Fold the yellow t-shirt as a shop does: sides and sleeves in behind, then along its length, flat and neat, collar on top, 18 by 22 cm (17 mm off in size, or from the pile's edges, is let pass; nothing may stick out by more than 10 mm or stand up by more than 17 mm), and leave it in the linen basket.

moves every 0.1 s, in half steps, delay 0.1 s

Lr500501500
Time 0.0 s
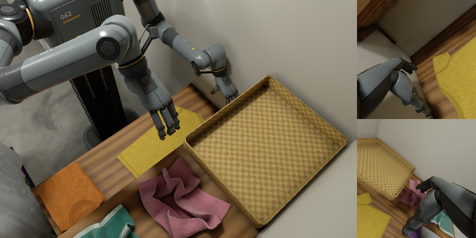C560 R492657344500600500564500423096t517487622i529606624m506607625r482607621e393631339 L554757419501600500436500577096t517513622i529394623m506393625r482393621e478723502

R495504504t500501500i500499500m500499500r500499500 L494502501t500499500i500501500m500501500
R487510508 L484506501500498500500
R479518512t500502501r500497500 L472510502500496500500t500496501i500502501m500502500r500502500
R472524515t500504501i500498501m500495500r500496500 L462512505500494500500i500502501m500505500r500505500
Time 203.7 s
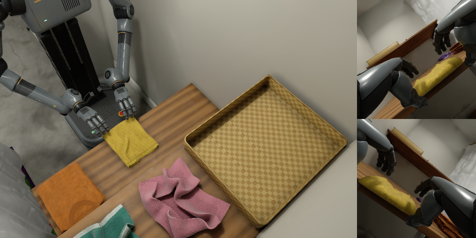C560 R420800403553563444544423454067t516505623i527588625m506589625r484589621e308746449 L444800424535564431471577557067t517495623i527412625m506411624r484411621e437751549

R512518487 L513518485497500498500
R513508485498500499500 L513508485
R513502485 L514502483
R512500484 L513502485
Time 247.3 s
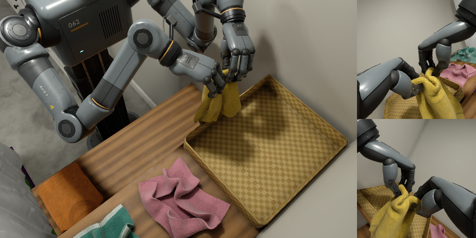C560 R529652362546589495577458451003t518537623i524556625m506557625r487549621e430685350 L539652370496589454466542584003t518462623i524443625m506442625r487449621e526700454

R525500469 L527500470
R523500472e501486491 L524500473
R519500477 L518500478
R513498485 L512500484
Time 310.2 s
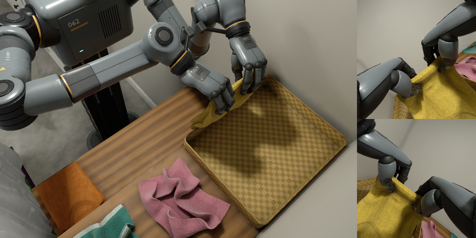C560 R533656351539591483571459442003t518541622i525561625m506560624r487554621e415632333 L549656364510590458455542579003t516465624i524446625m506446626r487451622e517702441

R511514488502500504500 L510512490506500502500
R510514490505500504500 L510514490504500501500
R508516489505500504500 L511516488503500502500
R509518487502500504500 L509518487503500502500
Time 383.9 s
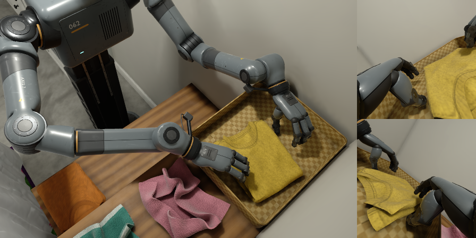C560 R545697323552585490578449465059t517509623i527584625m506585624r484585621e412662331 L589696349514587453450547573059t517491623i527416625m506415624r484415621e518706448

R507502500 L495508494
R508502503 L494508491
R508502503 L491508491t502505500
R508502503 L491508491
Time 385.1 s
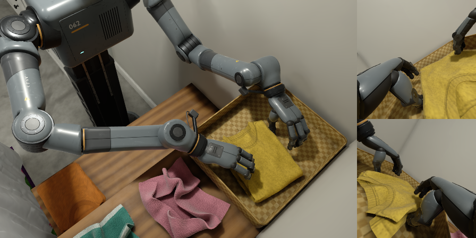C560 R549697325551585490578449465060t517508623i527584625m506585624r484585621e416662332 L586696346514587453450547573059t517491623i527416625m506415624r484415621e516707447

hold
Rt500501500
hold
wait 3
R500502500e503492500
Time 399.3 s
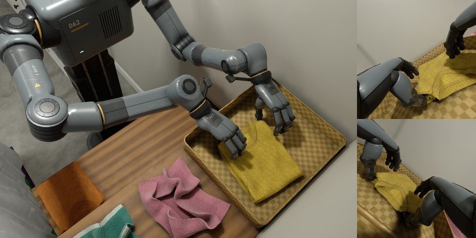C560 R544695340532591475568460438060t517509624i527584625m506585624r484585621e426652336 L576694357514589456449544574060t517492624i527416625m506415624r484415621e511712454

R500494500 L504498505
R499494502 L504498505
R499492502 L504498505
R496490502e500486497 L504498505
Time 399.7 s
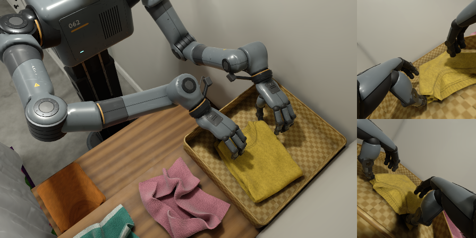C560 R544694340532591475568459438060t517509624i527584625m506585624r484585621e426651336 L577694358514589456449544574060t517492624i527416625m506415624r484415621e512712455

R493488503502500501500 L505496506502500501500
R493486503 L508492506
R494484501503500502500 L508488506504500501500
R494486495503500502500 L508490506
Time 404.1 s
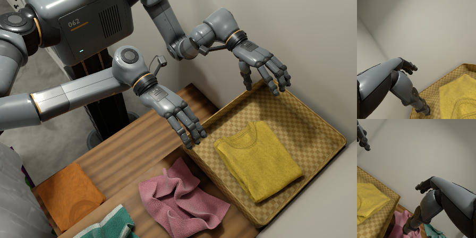C560 R508660333542577453550437441096t516489622i529602625m506606625r482606621e394638328 L562659369545570445455571554096t517511622i529396624m506395625r482395621e506715457

R476492500494504498500i500502499m500499500r500499500 L483488513495496494500t501500500i500500501m500501500r500501500
R478494499494504498500t500499500i500504499m500501500r500501500 L486490509496498495500t500502500i500498500m500498500r500498500
R484494501497502498500 L490492507498500496500t500502500i500499500
hold
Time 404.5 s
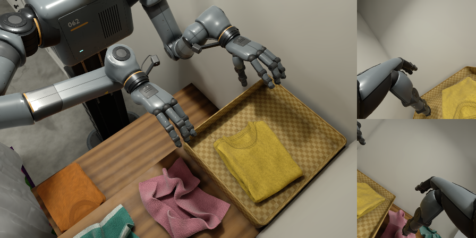C560 R503658333543575449548433443096t516487622i529603624m506607625r482607621e391638328 L559657371548567443457575551096t517513622i529395624m506394625r482394621e504716458

Ri500503499 Lr500499500
hold
hold
hold
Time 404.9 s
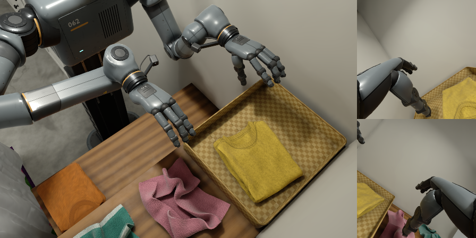C560 R503658333543575449548433443096t516487622i529606624m506607625r482607621e391637328 L559657371548567443457575551096t517513622i529394623m506393625r482393621e504716458

hold
hold
hold
hold
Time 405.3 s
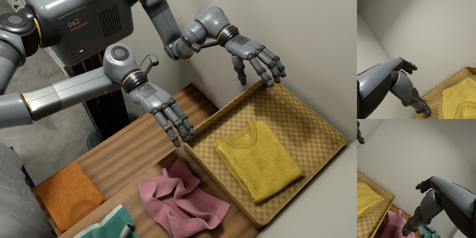C560 R503658333543574449548433443096t516487622i529606623m506607625r482607621e391637328 L558657372548567443457575551096t517513622i529394623m506393625r482393621e504716458

hold
hold
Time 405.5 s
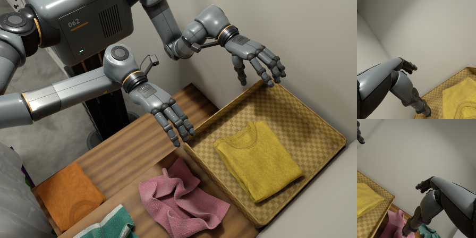C560 R503658333543575449548433443096t516487622i529606623m506607625r482607621e391637328 L559657371548567443457575551096t517513622i529394623m506393625r482393621e504716458

hold
hold
hold
hold
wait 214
done
